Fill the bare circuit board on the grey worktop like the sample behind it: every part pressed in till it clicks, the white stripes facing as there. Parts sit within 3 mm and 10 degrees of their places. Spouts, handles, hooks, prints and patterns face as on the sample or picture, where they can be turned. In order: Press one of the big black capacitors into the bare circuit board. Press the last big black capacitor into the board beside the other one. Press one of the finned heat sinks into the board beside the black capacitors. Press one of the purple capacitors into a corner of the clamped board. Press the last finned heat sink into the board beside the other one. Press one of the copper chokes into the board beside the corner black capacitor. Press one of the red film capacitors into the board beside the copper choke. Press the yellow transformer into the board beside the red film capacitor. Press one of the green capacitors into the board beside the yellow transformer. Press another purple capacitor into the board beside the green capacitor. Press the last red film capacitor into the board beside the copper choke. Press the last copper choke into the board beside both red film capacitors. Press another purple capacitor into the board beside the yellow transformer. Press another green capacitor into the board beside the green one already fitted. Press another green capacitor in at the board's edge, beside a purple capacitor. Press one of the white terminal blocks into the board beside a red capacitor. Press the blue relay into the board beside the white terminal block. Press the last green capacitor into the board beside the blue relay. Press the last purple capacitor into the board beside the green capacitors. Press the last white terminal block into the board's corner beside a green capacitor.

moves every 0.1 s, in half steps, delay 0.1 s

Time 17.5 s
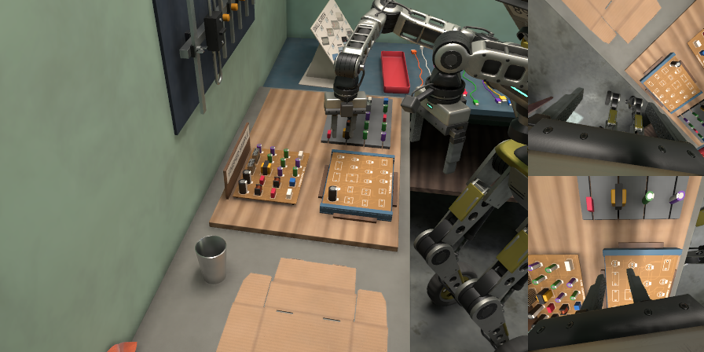C537 R554699557500600500600500490038e589634620 L582648456500600500468500595110e651607438

R527502611501602498500
R525500610500602500500
R528500609500602500500
R528500609503602499500
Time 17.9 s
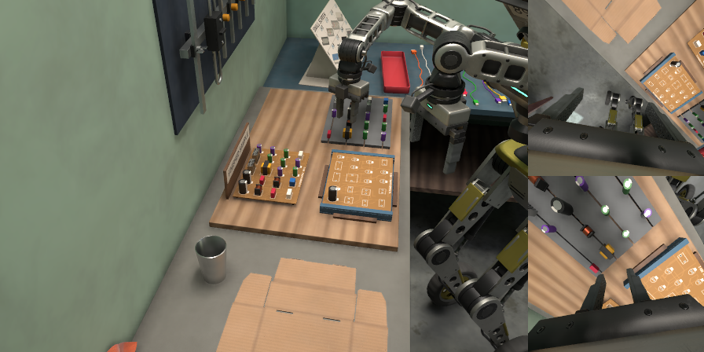C537 R560699581500600499566499425038e602638640 L582648456500600500468500595110e651607438

R528502609503596499500
R527506607501588498500
R525520595500570500500
R519536578501550498500
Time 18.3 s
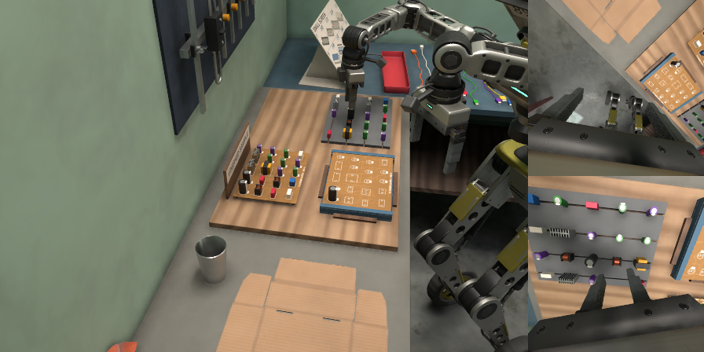C537 R566700606500600499495499400038e622650656 L582648456500600500468500595110e651607438

R511544546503528499500
R503542519
R500526504502502501500
hold
